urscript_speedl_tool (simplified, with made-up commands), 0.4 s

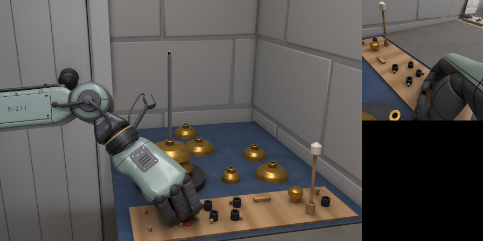R 7 393 634, 35 91 24, 58 0 -81, 2, tips 22 40 127, 25 69 130, 8 52 86, -13 49 76. Base. Camera 400, 0 32 95, 100 0 0

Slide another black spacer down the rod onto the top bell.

speedl(in_tool([0.019, 0.001, -0.041, 0.00, 0.00, 0.00]), a=5)
rq_move(255)
set_thumb([0.000, 0.004, 0.003])
set_index([0.000, -0.005, 0.001])
set_middle([0.000, 0.002, -0.014])
set_ring([0.000, 0.003, -0.011])
set_base([0.000, 0.000, 0.000])
